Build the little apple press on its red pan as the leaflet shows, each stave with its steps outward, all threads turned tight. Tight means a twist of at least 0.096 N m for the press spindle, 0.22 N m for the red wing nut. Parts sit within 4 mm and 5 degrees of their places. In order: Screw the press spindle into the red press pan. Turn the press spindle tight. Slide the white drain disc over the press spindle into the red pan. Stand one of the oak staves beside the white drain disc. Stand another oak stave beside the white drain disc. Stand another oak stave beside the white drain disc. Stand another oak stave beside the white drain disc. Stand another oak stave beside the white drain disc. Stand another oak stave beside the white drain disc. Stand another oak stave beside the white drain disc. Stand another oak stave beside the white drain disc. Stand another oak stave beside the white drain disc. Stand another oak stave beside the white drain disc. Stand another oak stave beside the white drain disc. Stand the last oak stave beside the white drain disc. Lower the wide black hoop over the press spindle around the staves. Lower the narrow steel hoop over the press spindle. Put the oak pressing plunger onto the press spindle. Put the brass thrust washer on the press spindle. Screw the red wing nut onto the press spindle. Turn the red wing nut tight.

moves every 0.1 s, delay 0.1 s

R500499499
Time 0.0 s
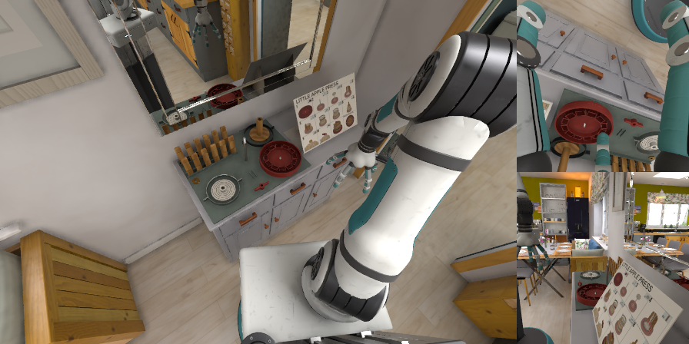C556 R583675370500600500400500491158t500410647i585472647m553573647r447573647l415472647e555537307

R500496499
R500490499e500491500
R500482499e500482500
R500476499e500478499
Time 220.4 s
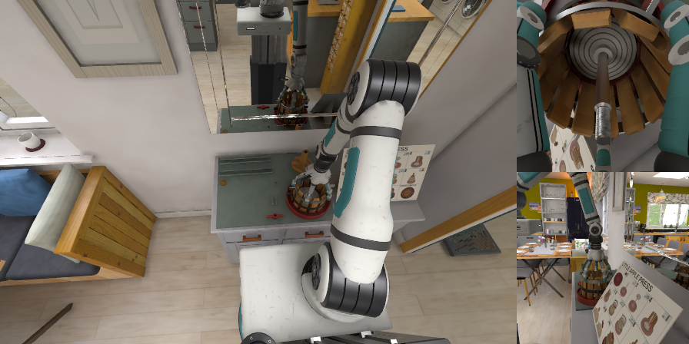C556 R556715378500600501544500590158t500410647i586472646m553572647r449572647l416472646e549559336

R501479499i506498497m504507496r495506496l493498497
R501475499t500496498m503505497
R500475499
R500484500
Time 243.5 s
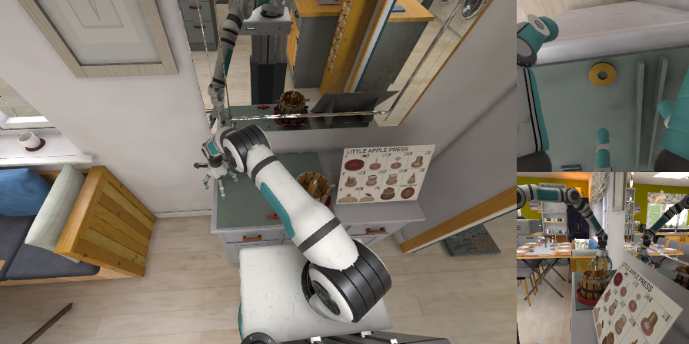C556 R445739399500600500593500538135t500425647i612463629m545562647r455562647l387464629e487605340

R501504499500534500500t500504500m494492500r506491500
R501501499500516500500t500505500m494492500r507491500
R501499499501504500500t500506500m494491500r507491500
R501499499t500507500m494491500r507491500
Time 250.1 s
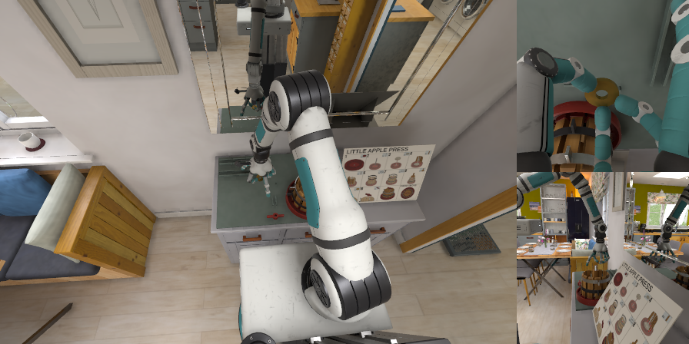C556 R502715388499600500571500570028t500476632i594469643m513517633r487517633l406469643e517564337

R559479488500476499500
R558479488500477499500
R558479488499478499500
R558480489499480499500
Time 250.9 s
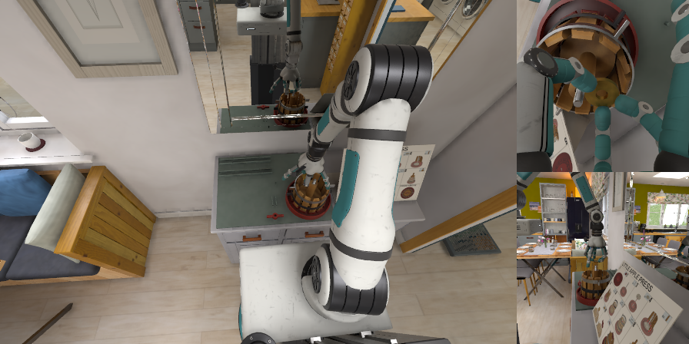C556 R551698379500600501520499598028t500476632i594469643m513517633r487517633l406469643e544548326

R519504497
R508506499500500499500
hold
hold
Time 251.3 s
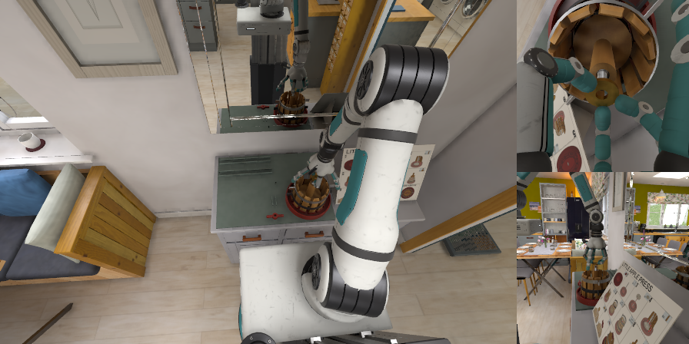C556 R556700378500600500519500598028t500476632i594469643m513517633r487517633l406469643e547549327

hold
hold
R500501499
R500503499501500499500
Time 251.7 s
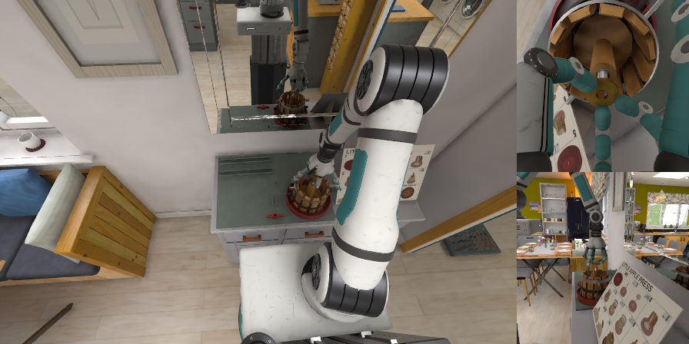C556 R556700378500600500519500598028t500476632i594469643m513517633r487517633l406469643e547549327

R500503499
R500503499
R501503499
R501504499
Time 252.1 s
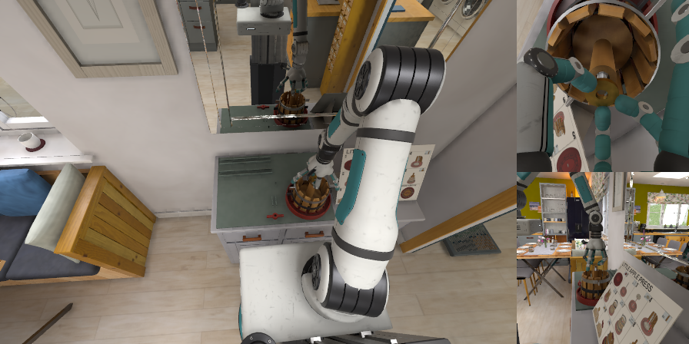C556 R556702378501600501519499598028t500476632i594469643m513517633r487517633l406469643e547550328

R501507499
R500509499
R500506499
hold
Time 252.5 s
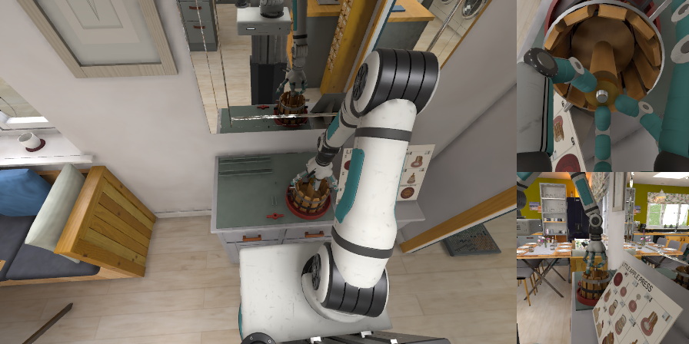C556 R556705378501600501519499598028t500476632i594469643m513517633r487517633l406469643e547552330

hold
hold
R501504499
R501509499
R501508499
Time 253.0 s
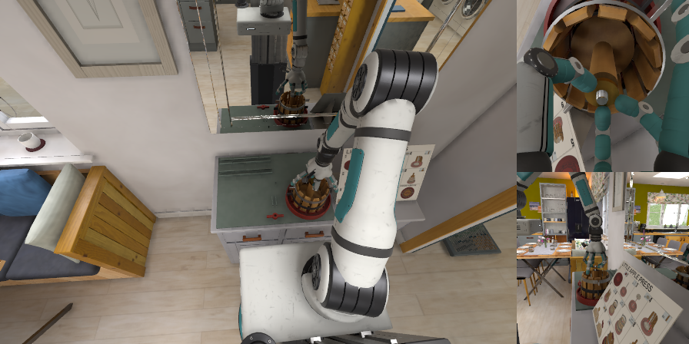C556 R556707378501600501519499598028t500476632i594469643m513517633r487517633l406469643e548554332

R500504499
R500501499
hold
hold
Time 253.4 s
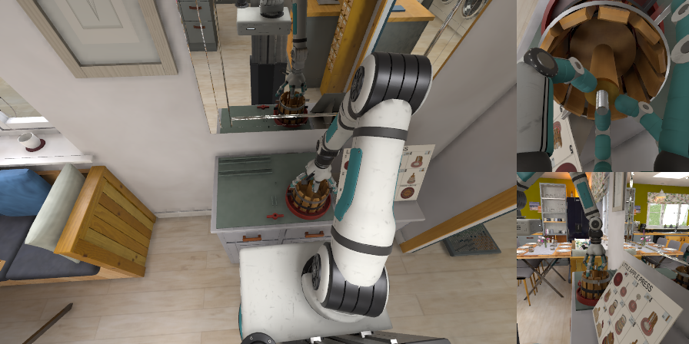C556 R556709378501600501519499598028t500476632i594469643m513517633r487517633l406469643e548555332

Rt500501500i501500500m500500502r500499501l499500500
Rt500487510i506498497m508511511r493509509l494498497
Rt500466517i512496492m520528518r477531517l488496492
Rt500445514i513496491m531543514r468544515l487496491
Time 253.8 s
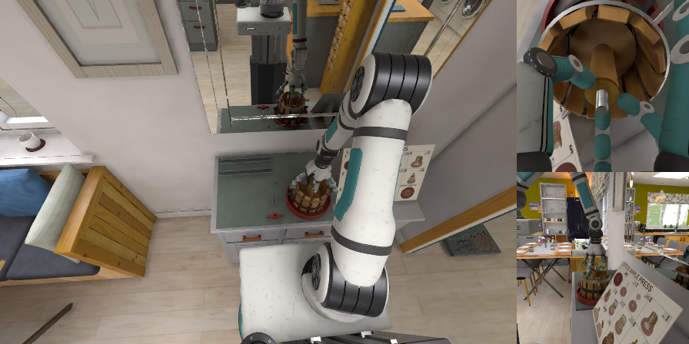C556 R556709378501600501519499598055t500462643i599467640m521528644r479528643l401467640e548555332

Rt500452504i512496491m531543503r471541505l488496491
Rt500468497i509497492m521529496r480528497l491497493
Rt500485497m511516496r490515496
Rr495507497
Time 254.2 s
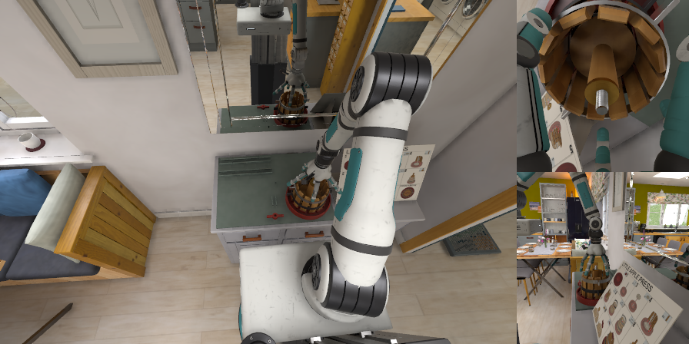C556 R556709378501600501519499598158t500412647i610464632m551570648r449570648l389464630e548555332

Rt500497500i504499496m502503499
Ri504499496
R501492499t500507500i503499497m498497500r502498500
R501478499t500512500m496494500r504495500
R498468497500499501500t500511499i503499497m494492499r505492500
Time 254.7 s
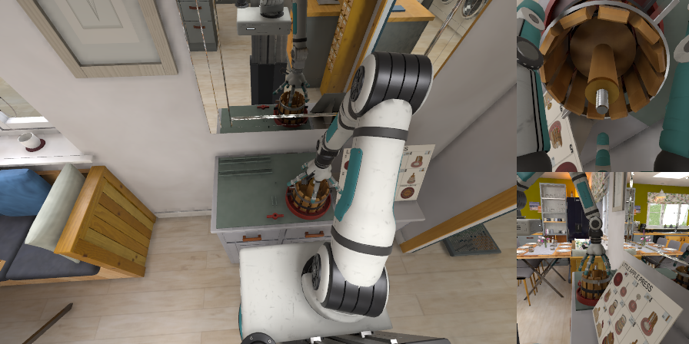C556 R556706378501600501519499598158t500414648i610464632m552571647r449571647l387463629e547552329

R494466495500498501500t500509499m494492499r506492499
R488472492500498500500t500506500m494492500r506492500
R479481488500498500500t500506500m494492500r506492500
R469492482499497500500t500505500m494491500r506491500
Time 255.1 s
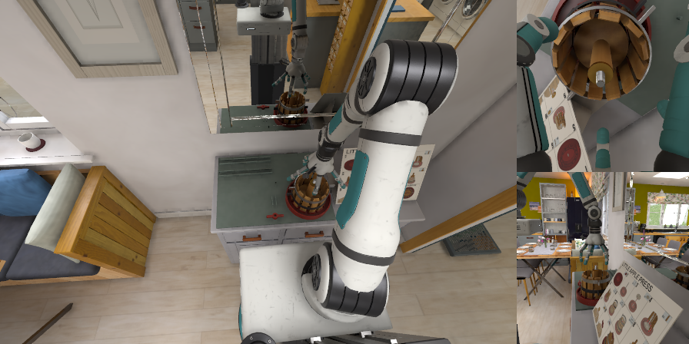C556 R552693376500600501516499599134t500425647i610464632m544561647r456561647l387463629e543543320

R460501476499495500500t500505500m494491500r507491500
R454507473500494500500t500506500m493491500r507491500
R453510472500494501500t500507500m493491500r507491500
R457513474499494501500t500508500m493491500r507490500
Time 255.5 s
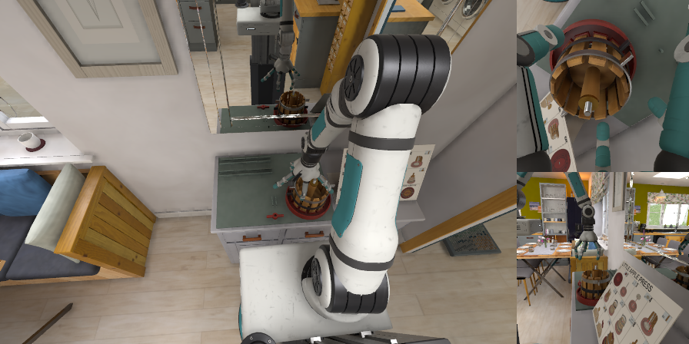C556 R533694365501600501508499600111t500433647i610464632m536550647r464550647l387463629e534541317

R464516478499495501500t500508500m493491500r507490500
R471522482500496501500t500508500m493490500r507490500
R478527486500496501500t500508500m493490500r506491500
R484534489500495501500t500509500m493490500r506491500
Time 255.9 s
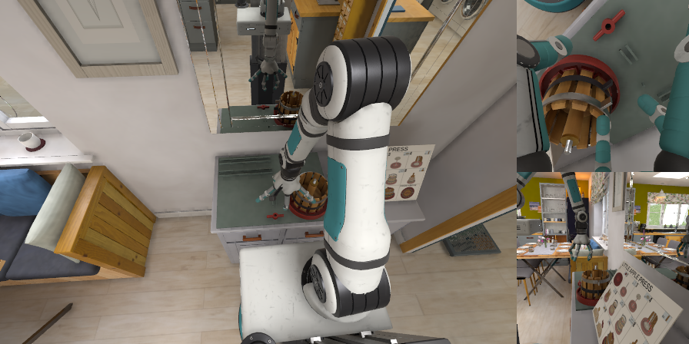C556 R518703357501600500501500600085t500443647i610464632m528539647r472538647l387463629e525546323

R488541492500495501500t500510500m493491500r507490500
R493547495500496501500t500510500m493491500r507490500
R498551497500496500500t500510500m497495500r504494500
R501547498500497500500t500511500m497495500r503496500
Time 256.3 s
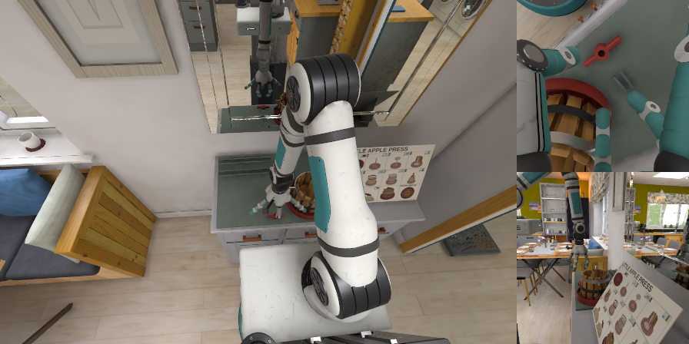C556 R513722354500600500494500600059t500455647i610464632m520528647r480527647l387463629e518562337

R501537499t500511500m498496500r502497500
R501523499t500511500
R501509499t500507497i502500498m495493497r505493497l502501502
Rt500501500i503499497m499500500r501499500l500501500
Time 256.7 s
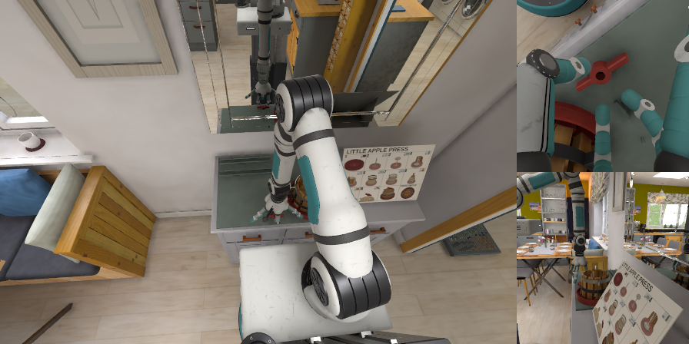C556 R513737354500600499492501600044t500469647i610464632m517523647r483524647l387463629e516573343

Rt500501500i503499497m499500500r501500500l499500500
R501499499t500508498i501499499m497496498r503496498l502501502
R502504499t500501500i503499497m499498500r501498500l500499500
R504513499t500502501m497496501r502496501
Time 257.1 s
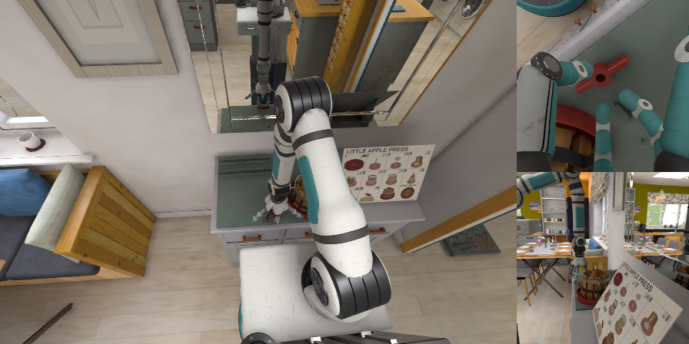C556 R513737354500600500492500600034t500474645i610464632m514520645r486520645l389464631e516574344

R504517500t500503502m496495502r503495502
R502516499t500509501m495493501r505493501
R501511499t500511500m497495500r503496500l499500499
R501506499t500506499m499498499r503496499
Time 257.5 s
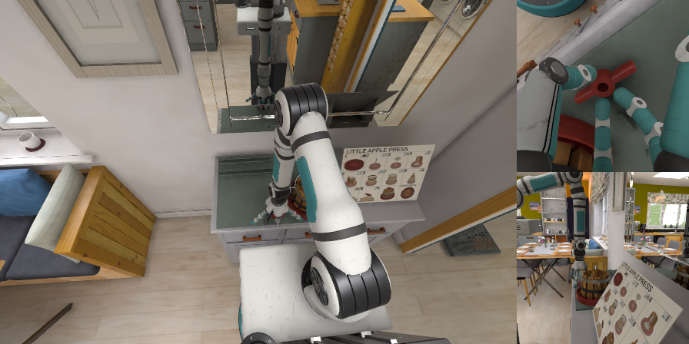C556 R514744354500600499492501600024t500478647i611464631m511516648r489515648l388463630e516580347

Rt500509494i501500499m494491494r506492494l501501501
Rt500517489i498501502m489484489r510485490l503501503
Rt500519487i495502504m488483488r511484488l506502505
R501500499t500521486i494502505m487482487r511483488l507502506
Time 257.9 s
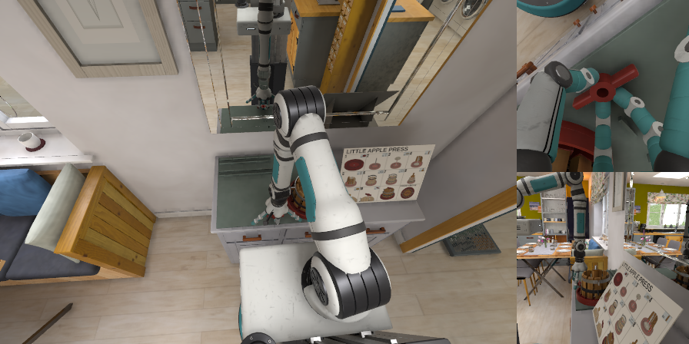C556 R514745354500600499492501600021t500480646i609465633m510515647r490514646l391464633e516581347

Rt500523485i494502505m487481486r512482487l507502505
Rt500525484i494502505m486479485r513481486l506502504
R501494499t500521487m488482488r511484489l505502504
R501485499t500519489m490483489r510486490l506502504
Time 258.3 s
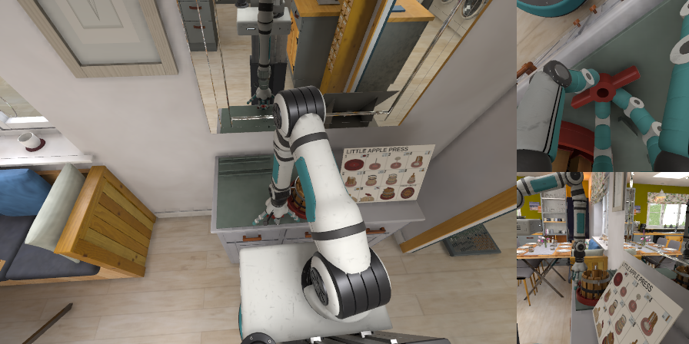C556 R514745354500600500492500600020t500480646i602467639m509515646r490513646l399467639e516580347

R501472499r511486490
R501458499l501500501
R502448499t500522487m489481487r512484489l501500500
R504444500t500525484m487479485r513482487
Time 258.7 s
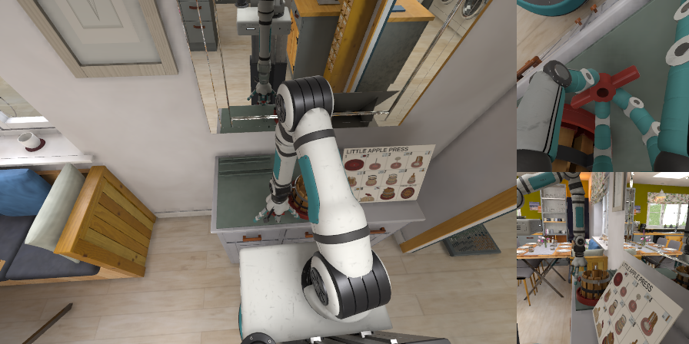C556 R514731354500600500492500600020t500480646i600468640m509515647r490513646l403468642e519564338

R507447503t500527482m486477483r515481485l501500500
R511453506500500500500l503501501
R517459509500492500500t500526483l504502502
R522465511500480500500r514481485l504502502
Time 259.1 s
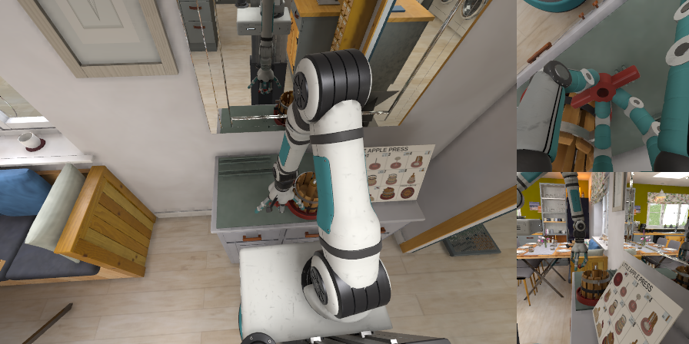C556 R518709356500600500490500600019t500480646i600468640m509514646r490513646l406469643e526547325

R524473513500469500500m487478484l504502502
R525481513500462500500
R525486513500458500500
R524489512500456499500
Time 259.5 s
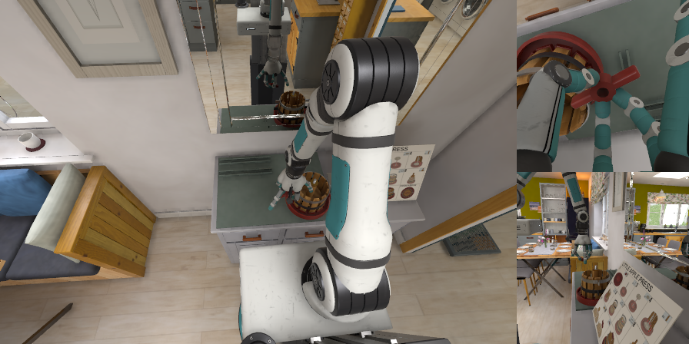C556 R528698362499600500444499583019t500480646i600468640m510514646r490513646l410471645e533543319

R524491512500456499500
R524491513500456500500
R524491513500456500500
R525491514501455499500
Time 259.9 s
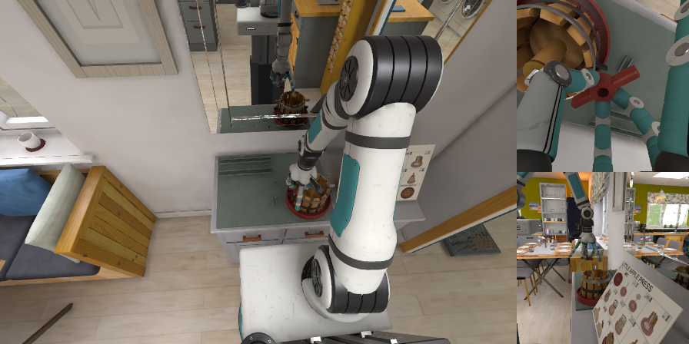C556 R538694368499600500405499530019t500480646i600468640m510514646r490513646l411471645e539542319

R527491514501455499500
R530493515500460500500
R532496517500468500500
R526504513500479500500
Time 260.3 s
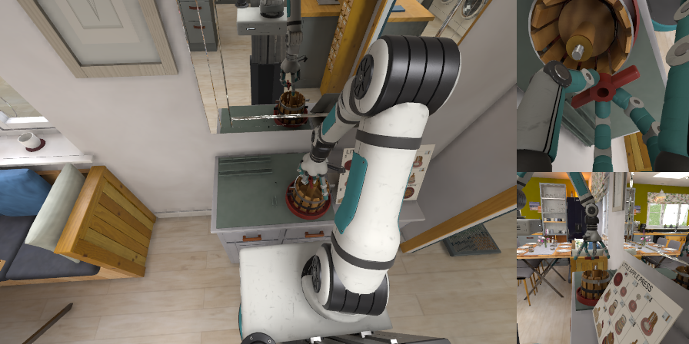C556 R550691375499600500405499468019t500480646i600468640m510514646r490513646l411471645e545544320

R513513506
R504513501m488477484r514482486
R501505500501500499500
hold
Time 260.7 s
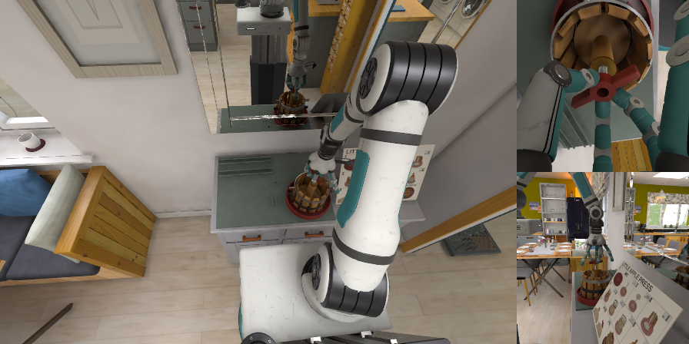C556 R556696378499600500410499456019t500480646i600468640m510514646r491513646l411471645e547547324

hold
hold
R500500499498500501500
R499502499496500503500
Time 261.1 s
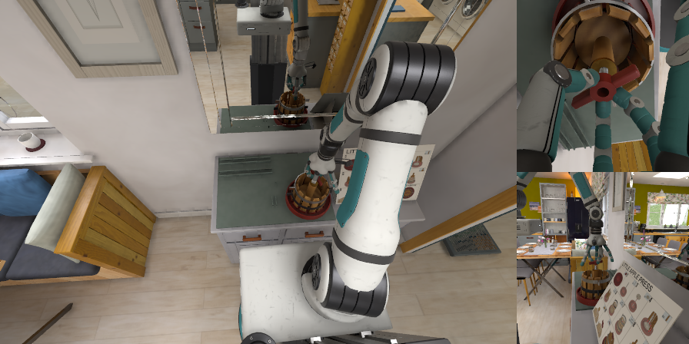C556 R556696378500600500410500456019t500480646i600468640m510514646r491513646l411471645e547547325

R499503499
R500503499499500501500
R500503498
R501503498
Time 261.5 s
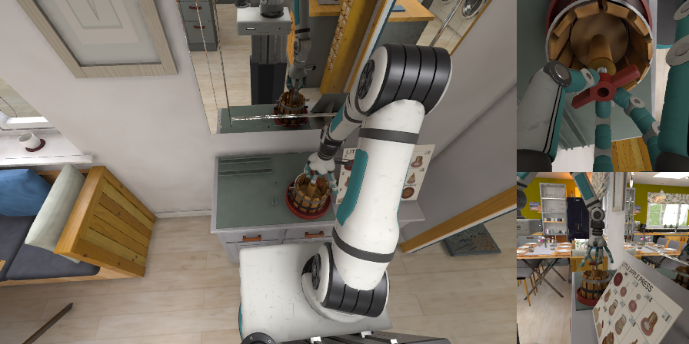C556 R555698378497600496410496456019t500480646i600468640m510514646r491513646l411471645e547549326

R501506499
R500509499
R500507499m487477483r512482486
R500505499
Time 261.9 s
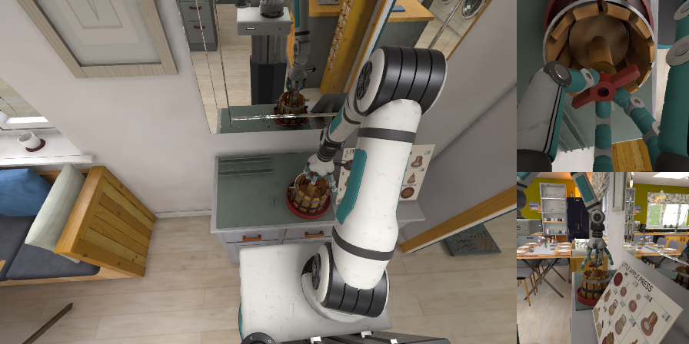C556 R555701378497600496410496456019t500480646i600468640m510514646r491513646l411471645e548551328

hold
hold
R500500499500503500500
R500499499500508500500
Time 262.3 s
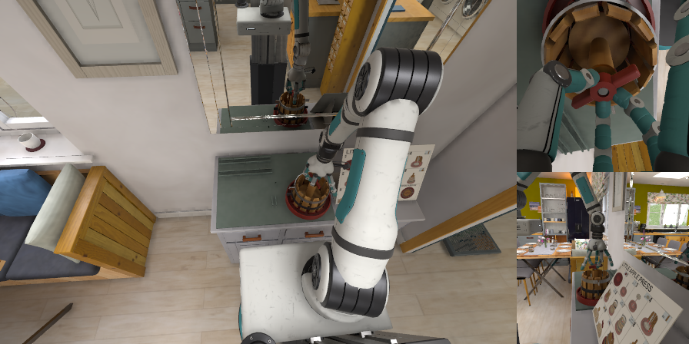C556 R555702378497600496410496456019t500480646i600468640m510514647r491513646l411471645e548551329

R500499499500518500500
R500500499500529501500
R501500499500540501500
R501500500500548500500
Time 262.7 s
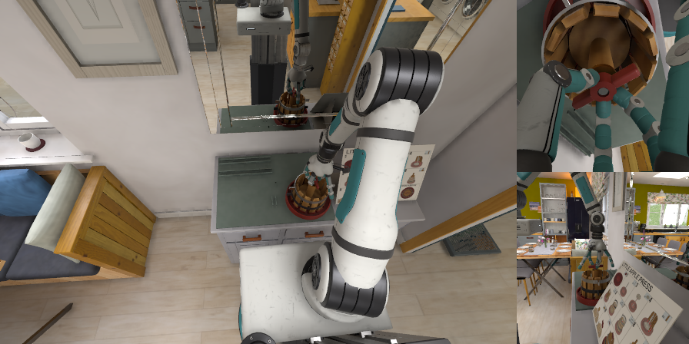C556 R555702378496600498401496489019t500480646i600468640m511514647r491513646l411471645e548551329

R501500500500551500500
R501500500500552501500
R501500500500551501500
R501499500500549500500
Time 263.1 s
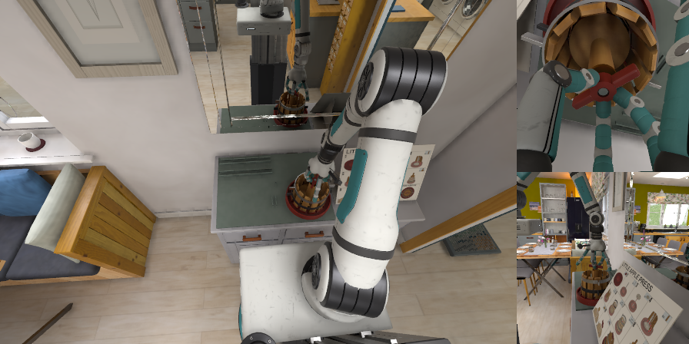C556 R556702378495600500422496562019t500480646i600468640m511514647r491513646l411471645e549551328

R501499500501543500500
R501500500501534500500
R500500500501520500500
R500499500500507501500
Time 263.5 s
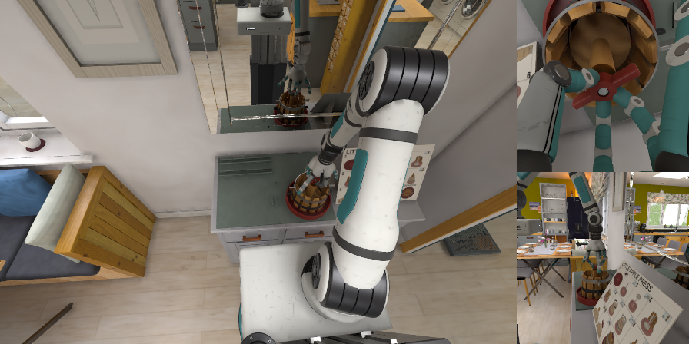C556 R556702378497600503469496595019t500480646i600468640m511514646r491513646l411471645e549550328

hold
R500500500501500500500
Rt501526483r511481487
hold
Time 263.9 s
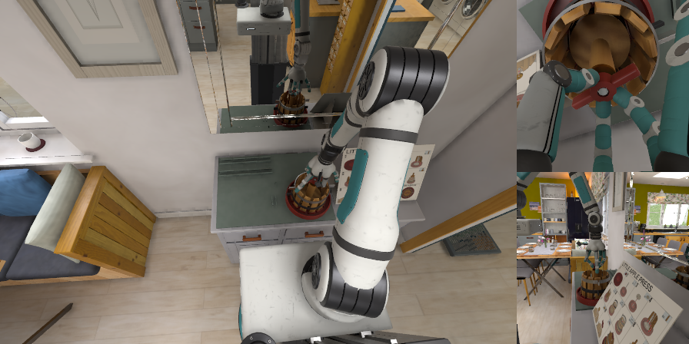C556 R556702378497600503473496596019t500480646i600468640m511514646r491513646l411471645e549550328

R500499499500500500500t501526483m486477482
hold
hold
hold
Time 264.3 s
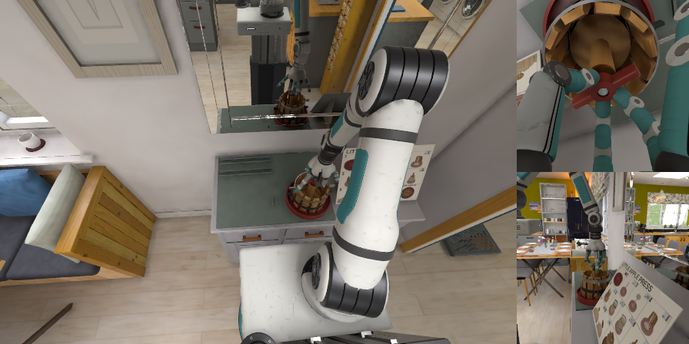C556 R556702378497600503473497596021t500479646i600468640m511514647r490513646l411471645e549550328

Rt501524485m488478484r511483488
Rt500511494m494490494r505492495
Rt500499500m500500501r500500501
Rm500501500r500501500
Rm500501500r500501500
Rt500500499m501500499r500501499
Rt500499499m501501499r499501499
Rt500495499i502499498m504505499r496505499l496499498
Rt500490500i507498495m507509499r493509500l487496493
Rt500488501i507497494m508510500r492511501l484495490
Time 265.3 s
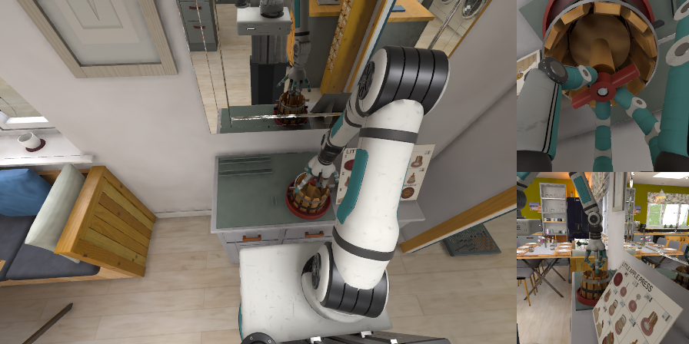C556 R556702378497600503473496596030t500474645i600467640m513518646r488517646l409471644e549550328

Rt500488501i509497493m507510501r492511501l486495490
Rt500489501i507498494m507510501r492510501l489496491
Rt500489500i506498495m507510500r493510500l492497493
Rt500489500m507510500r493510500
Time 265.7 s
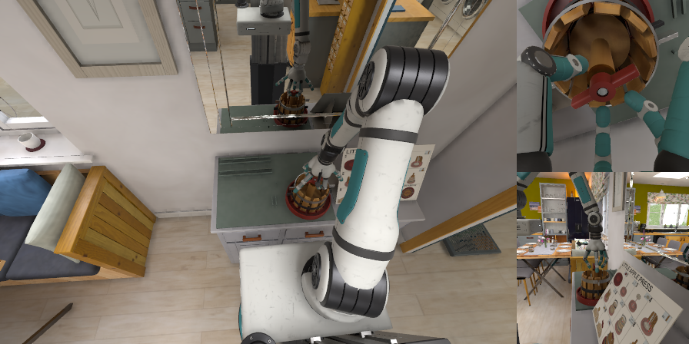C556 R556702378497600503473496596061t500459647i610464632m522530647r478530647l392465633e549550328

Rt500491500m506509500r494509500
Rt500495500l498499499
Rt500499500
hold
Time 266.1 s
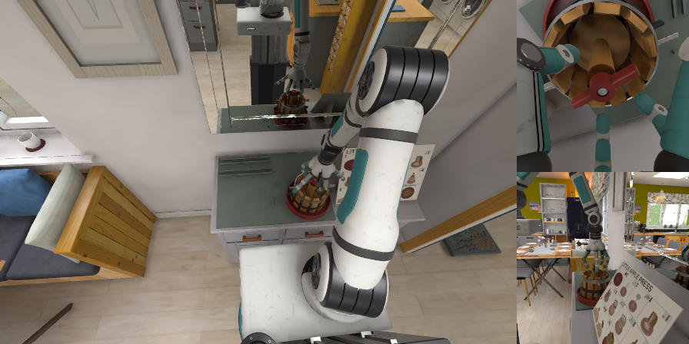C556 R556702378497600503473496596083t500449647i612463630m529540647r472540647l387463629e549550328

hold
R493499501499498499500
R481498503498495497500
R476498507498494497500
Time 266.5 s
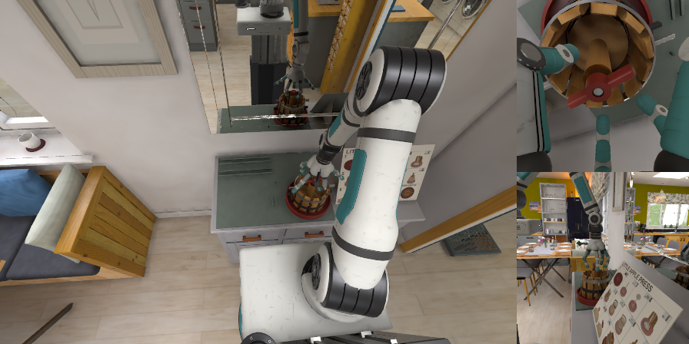C556 R552702379499600501469498595084t500450647i612463630m529540647r471540647l387463629e545550328

R477499511499494499500
R480499515500494500500
R483499518500493500500
R490499522500492500500
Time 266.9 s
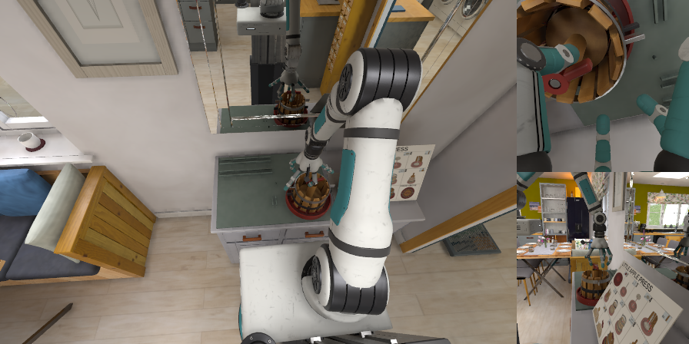C556 R543702386500600500460500592084t500448647i612463630m529540647r471540647l387463629e540553331

R498500526500491500500
R508500525500491501500t500502500
R518499519500491501500t500503500
R526499508501491500500
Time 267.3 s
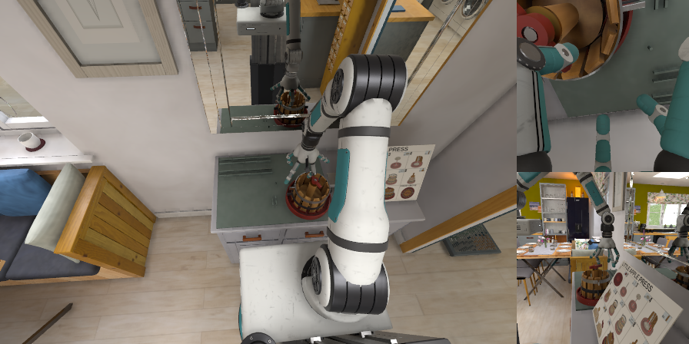C556 R546702396500600499448501585084t500450647i612463630m529540647r471540647l387463629e542557335

R529499496501490500500
R525499484500490500500
R519499475500491500500
R508500468500491500500
